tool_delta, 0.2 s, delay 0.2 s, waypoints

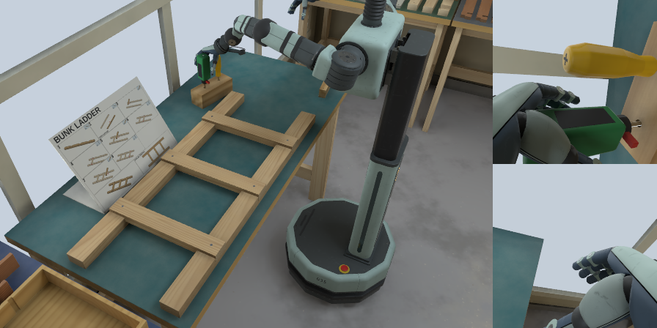R 235 866 2020, -37 89 -28, -61 0 79, 78, tips 12 -6 104, 18 84 105, 3 84 106, -10 85 103. L -175 935 1642, -38 89 -26, 64 5 -77, 79, tips 12 8 104, 23 -83 106, 3 -83 107, -10 -81 102. Base. Camera 1102, 0 67 74, 100 0 0

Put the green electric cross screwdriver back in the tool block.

R500501500499500500500t500499500i500500500r500500500 L497500493500500501499t500499500i500500500m500500500r500500500 B501500500
